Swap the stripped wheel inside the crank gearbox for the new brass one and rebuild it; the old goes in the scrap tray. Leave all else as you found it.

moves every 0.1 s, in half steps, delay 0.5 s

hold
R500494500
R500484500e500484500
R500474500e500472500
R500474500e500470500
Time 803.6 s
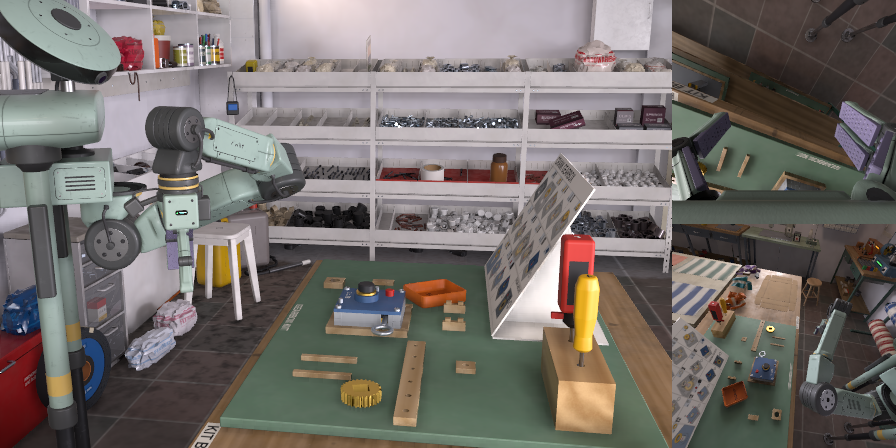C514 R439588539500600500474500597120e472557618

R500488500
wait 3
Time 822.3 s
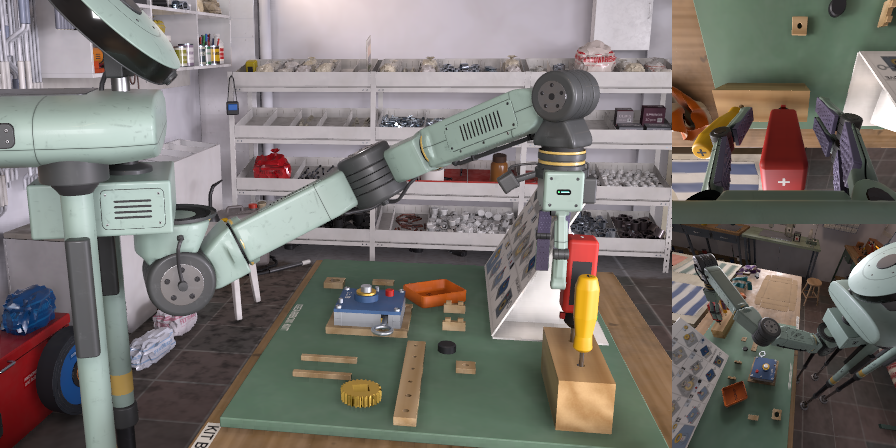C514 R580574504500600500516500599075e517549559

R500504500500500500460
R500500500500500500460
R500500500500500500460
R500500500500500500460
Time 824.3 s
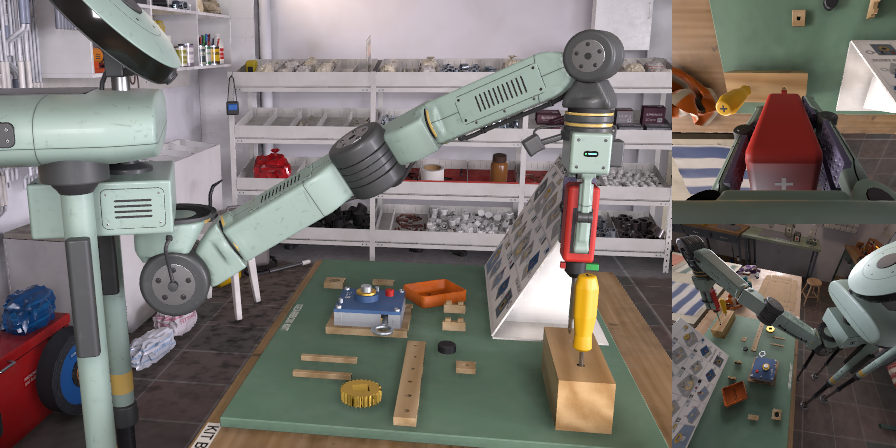C514 R585561503499600500517500599042e513539538

R412500592500488502500e453520617
R416500592500488502500e442518607
R416498592500488502500e430510598
R416498590500488502500e422508590
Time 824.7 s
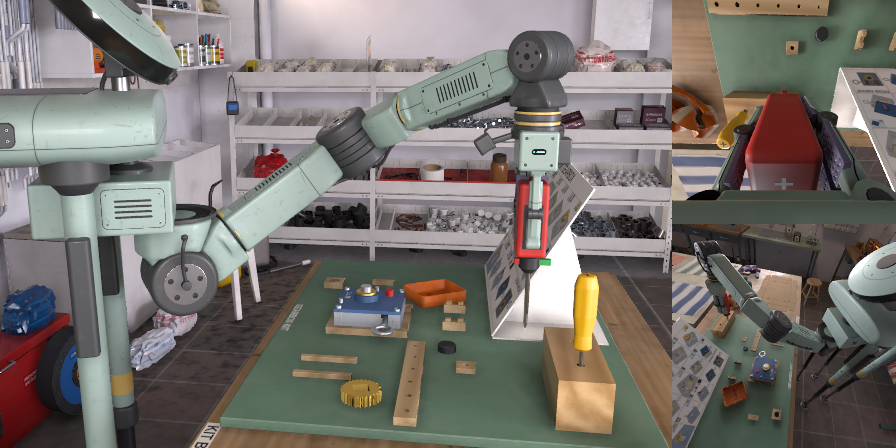C514 R571561509500600500515500599042e508535563

R416498590500488500500
R422498584500488500500
R434498571500490502500
R447502557500492502500e435504543
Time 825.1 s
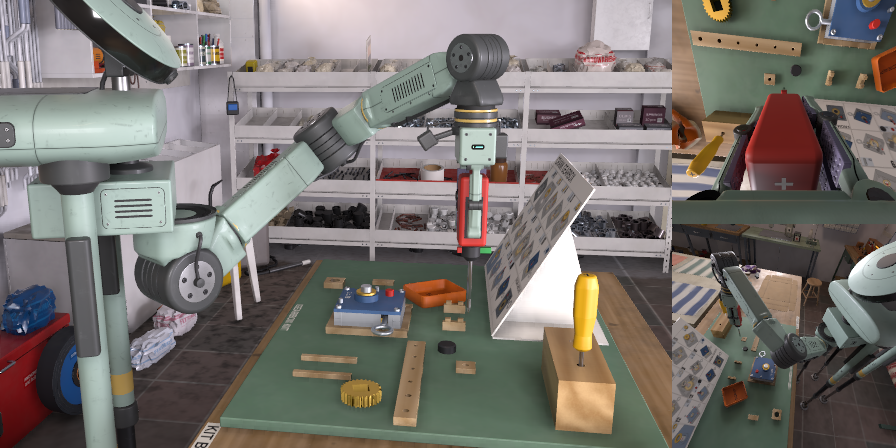C514 R551562529500600500506500600042e497537588

R461508543e443500531
R473516529500496500500e461506523
R484524516e480514518
R496524508
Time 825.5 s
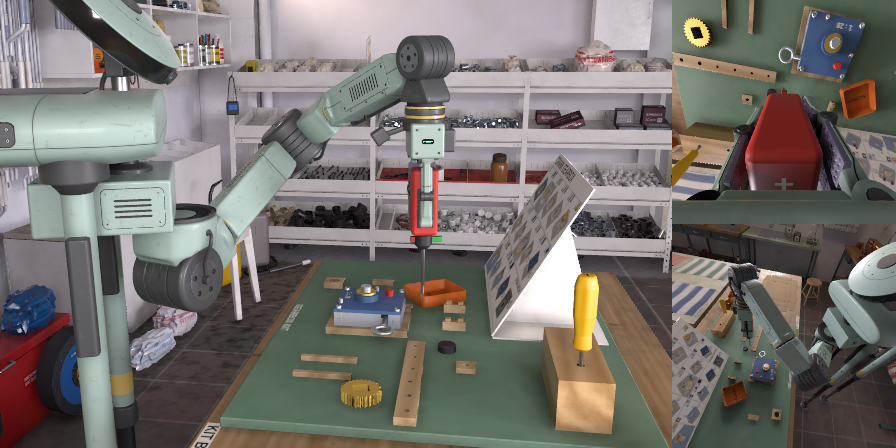C514 R535562547501600500498500600042e481540605

R498522502
R500514500
hold
hold
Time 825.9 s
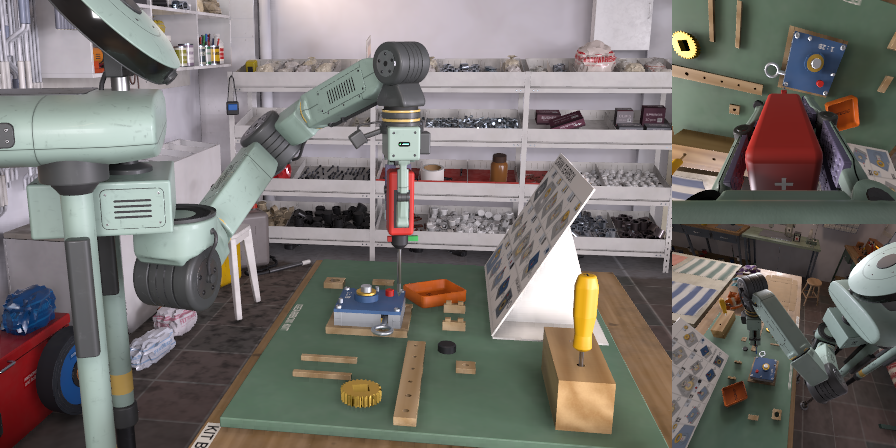C514 R528565555501600499495501600042e470541613

hold
R500502500
R500508502502500500500
R498514502
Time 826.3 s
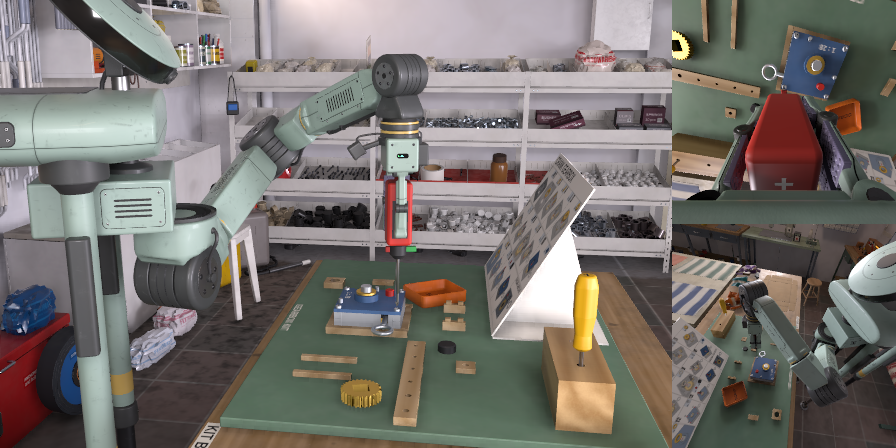C514 R528569555500600500495500600042e469543615

R498514500
R500510500
hold
R502510502500500502500
hold
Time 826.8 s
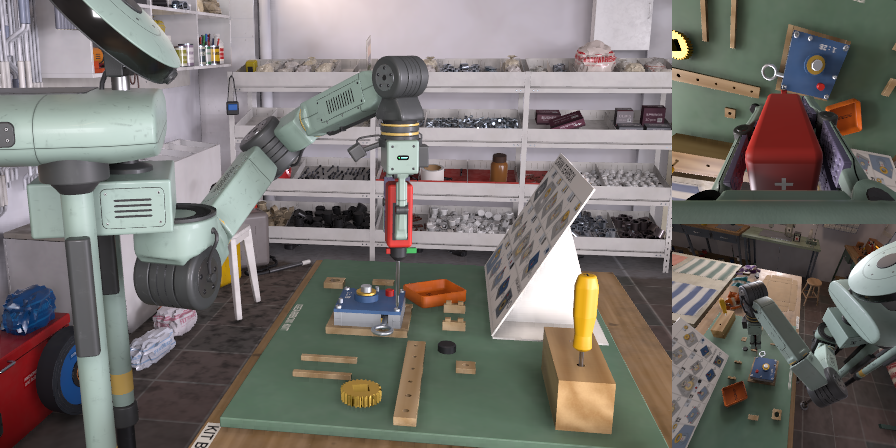C514 R528569555500600500495500600042e469544615

hold
hold
hold
hold
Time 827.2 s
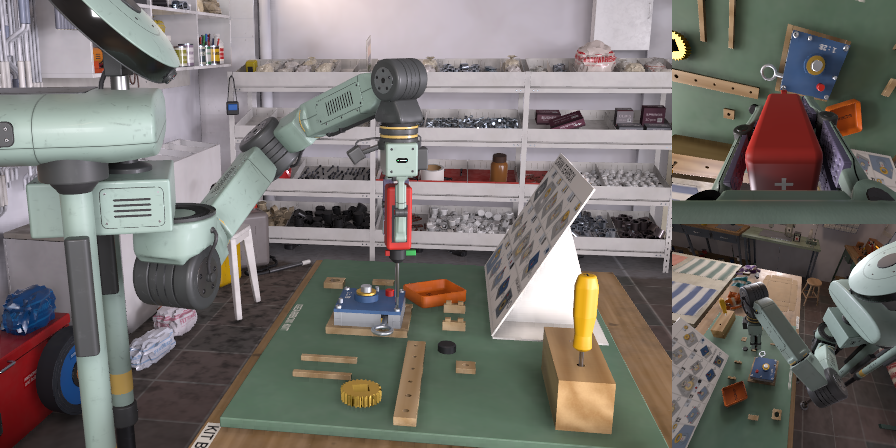C514 R527570555501600500495500600042e469544615

hold
hold
hold
R500512500
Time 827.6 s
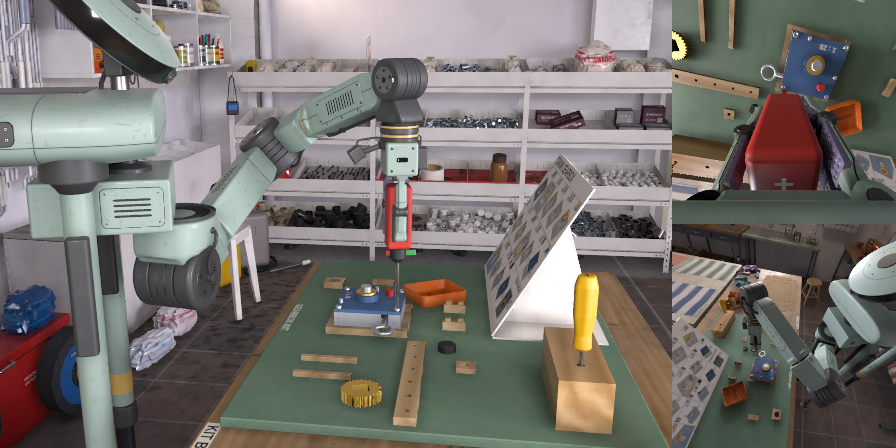C514 R527570555500600500495500600042e469544615

hold
hold
R502512502
R502512502
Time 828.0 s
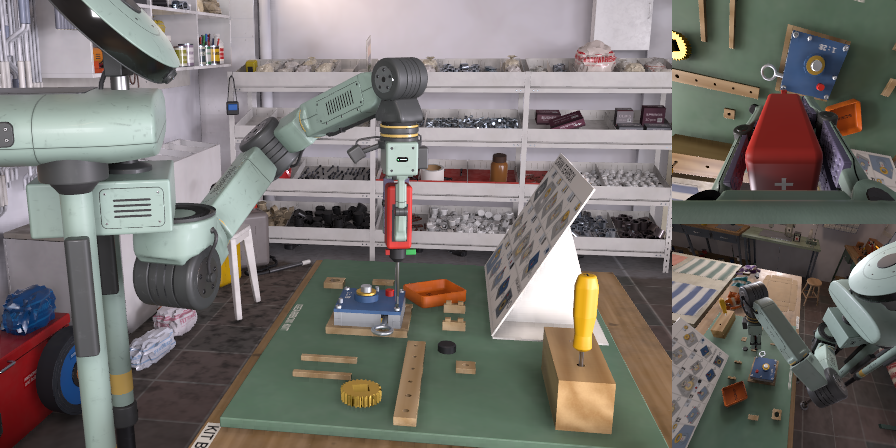C514 R527570555501600500495500600042e469544615

hold
R500512500
hold
hold
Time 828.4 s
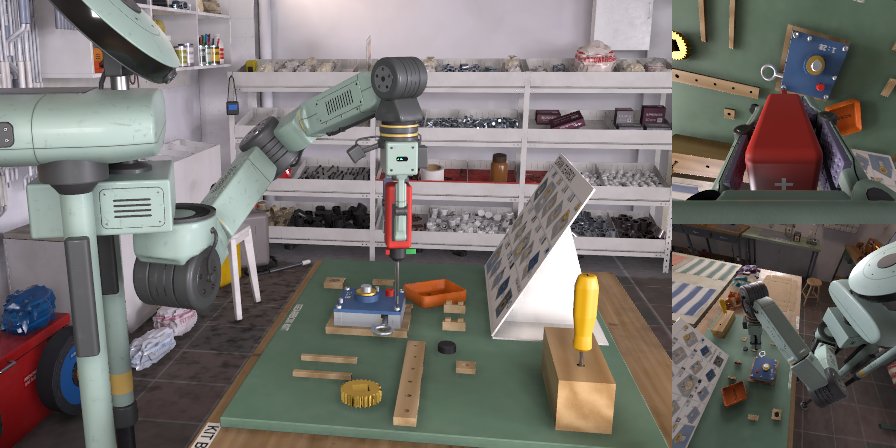C514 R527570555501600500495500600042e469544615

R502512502
hold
R500512502
hold
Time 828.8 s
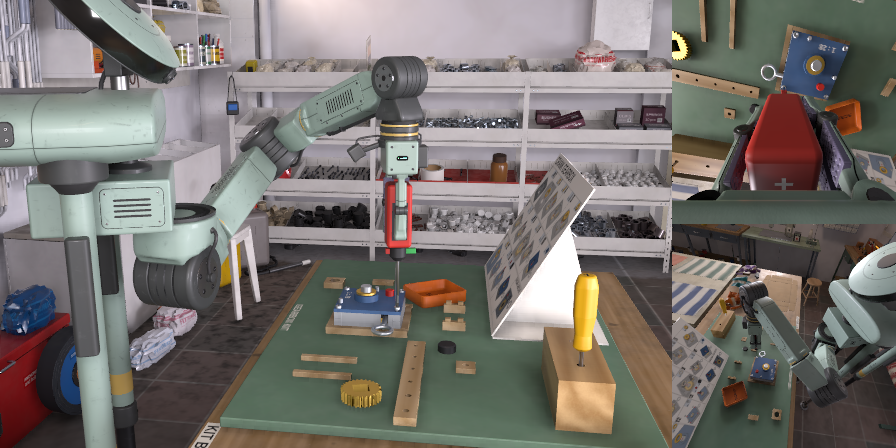C514 R527570555501600500495500600042e469544615

hold
R502512500
hold
hold
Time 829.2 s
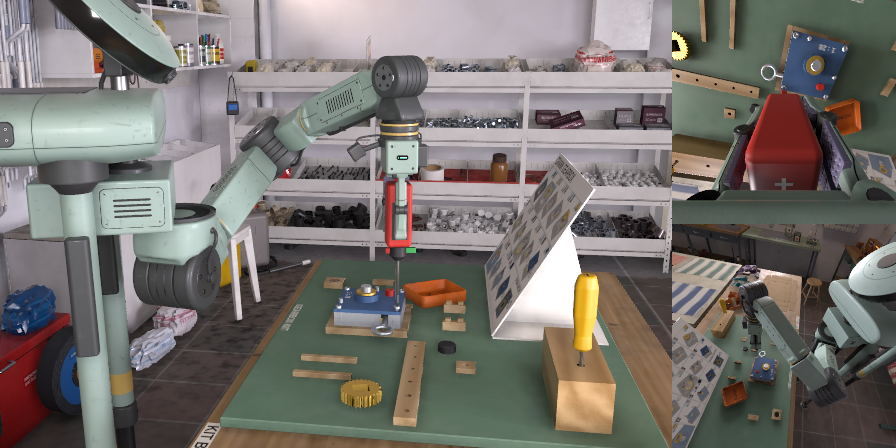C514 R527569555500600500495500600042e469544615

R500512502
hold
hold
hold
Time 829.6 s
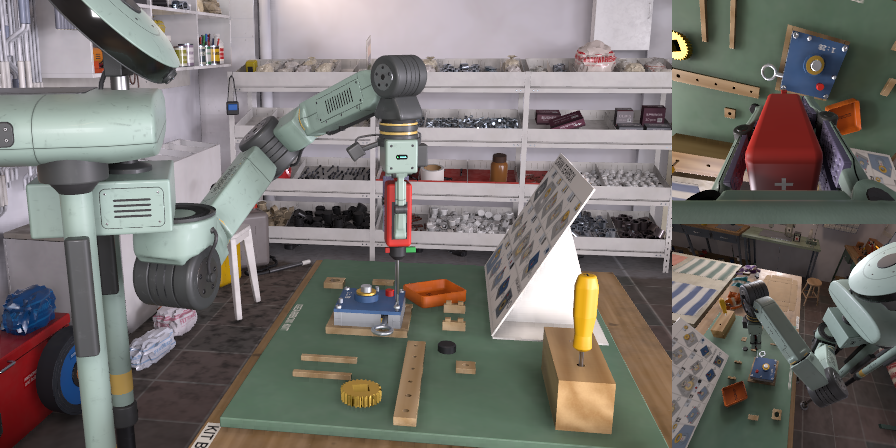C514 R527569555501600500495500600042e469544615

hold
hold
hold
hold
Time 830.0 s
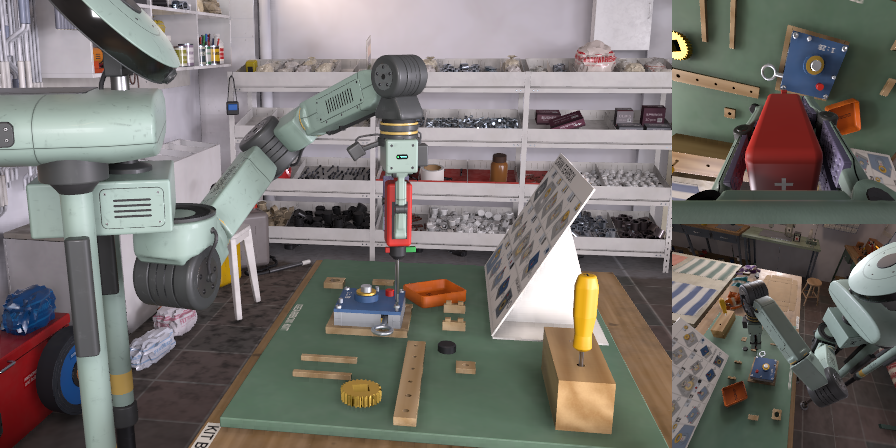C514 R527569555501600500495500600042e469544615

hold
hold
hold
hold
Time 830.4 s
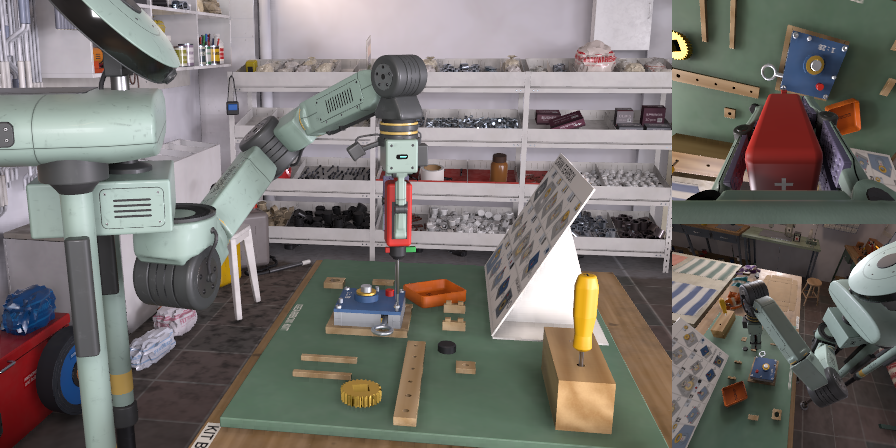C514 R527569555501600500495500600042e469544615

hold
hold
hold
R502494500
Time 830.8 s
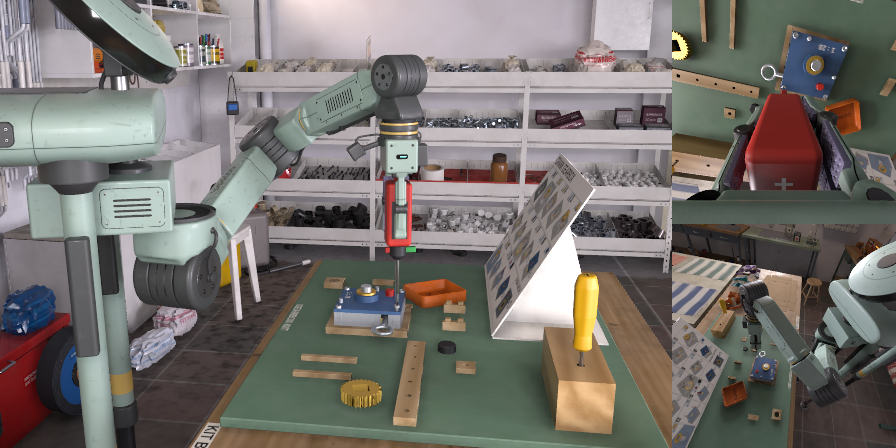C514 R527569555501600500495500600042e469544615

R502478504
R502474520
R505480540
R512490568
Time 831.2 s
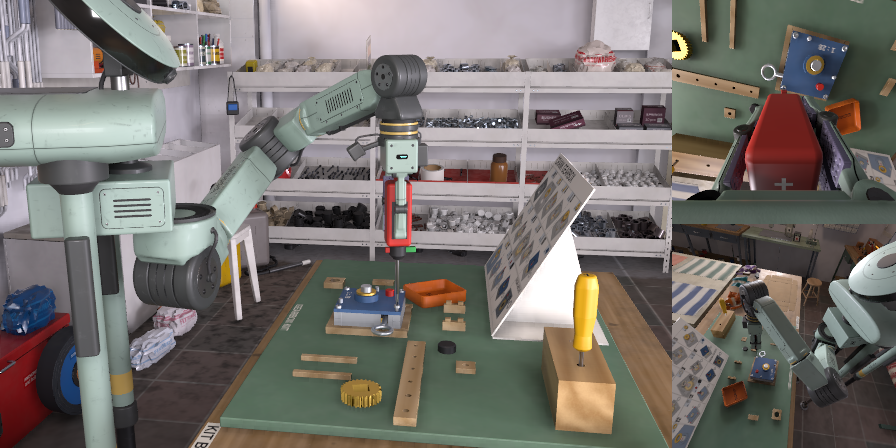C514 R527569555501600500495500600042e469544615

R514496586e474518521
R512498588e468510517
R510500576e470504513
R509508554e480504508
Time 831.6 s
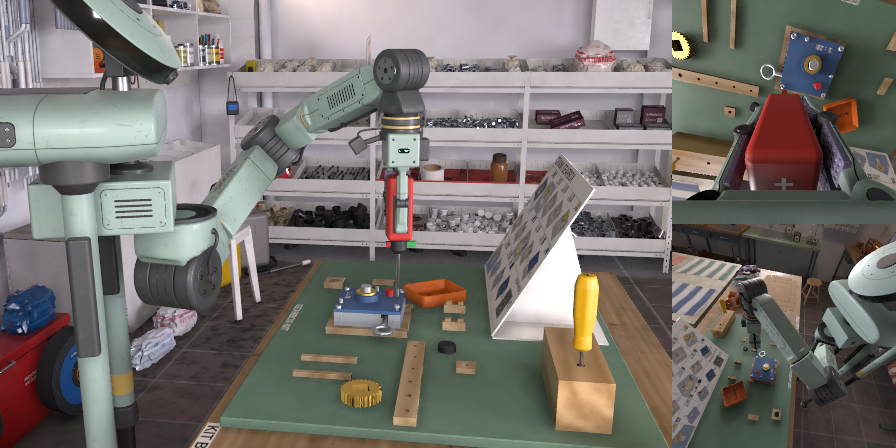C514 R528566557500600500495500600042e469543614

R507516532
R502522516
R500524506
R500522500
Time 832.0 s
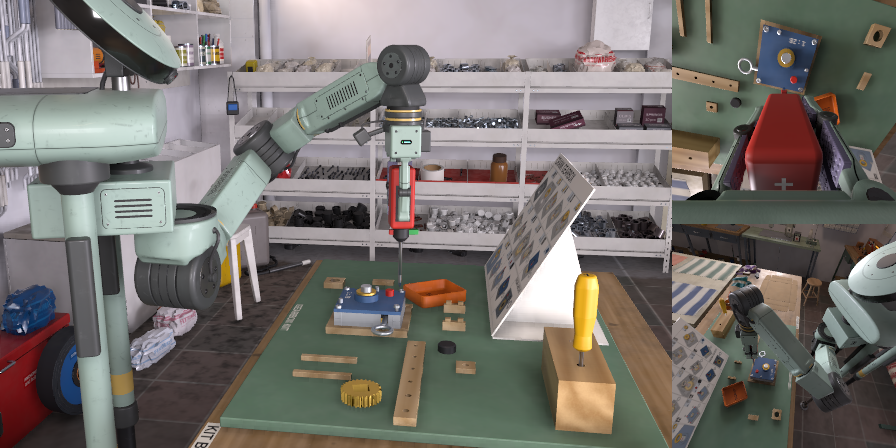C514 R530565572500600499495501600042e465546618

R500518498
R500512500
hold
hold
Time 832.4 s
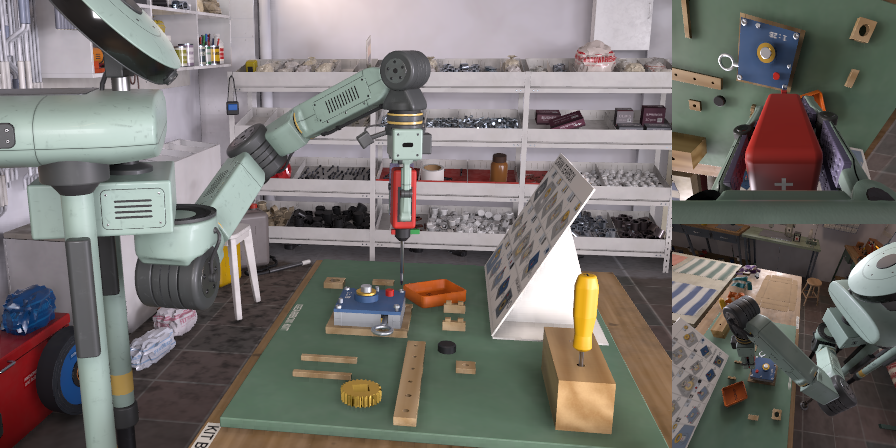C514 R532568581500600500495500600042e462548620

hold
hold
hold
hold
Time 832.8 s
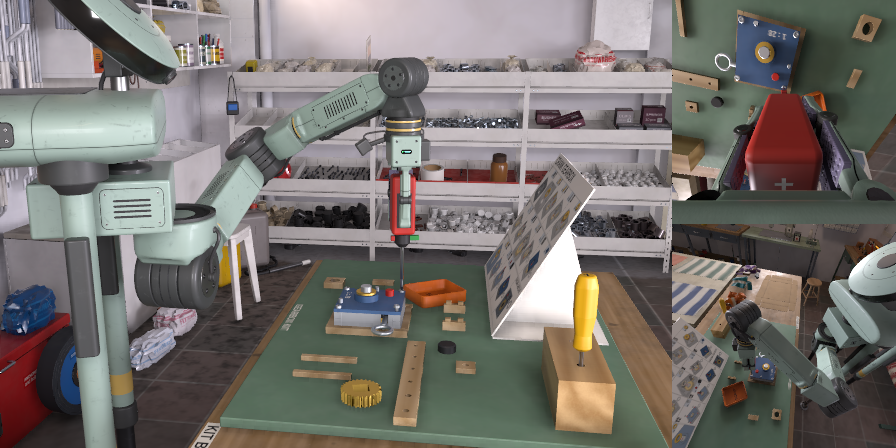C514 R532570580501600500495500600042e461550621

hold
hold
hold
hold
